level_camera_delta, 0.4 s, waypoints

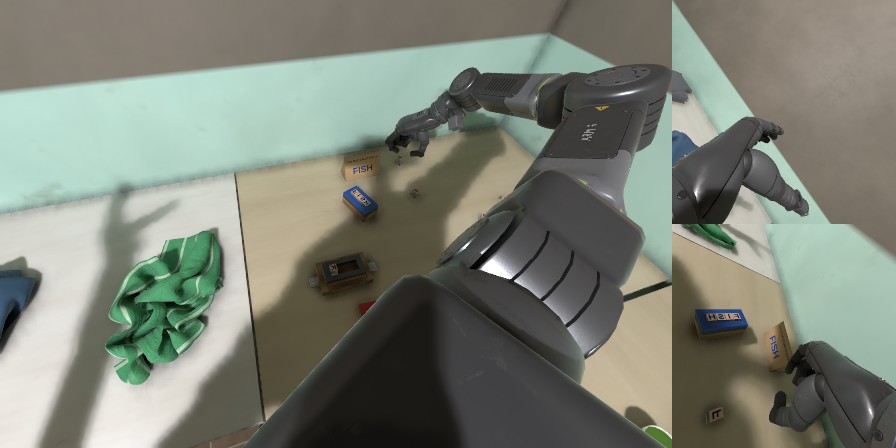R 202 499 630, -1 100 -1, -95 -1 30, 17, tips 17 25 106, 17 69 108, 7 44 74, -10 40 66, -22 39 60. L -470 111 6, 35 -8 93, 93 11 -34, 96, tips 15 12 123, 21 -106 124, 4 -106 125, -13 -107 122, -28 -104 102. Base. Head -46 52. Camera 1392, 2 80 61, 100 -2 0

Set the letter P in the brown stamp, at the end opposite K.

R510515544500535499501t500500500i500501499m500500500l500500499 L500500500500500500500 B500500500
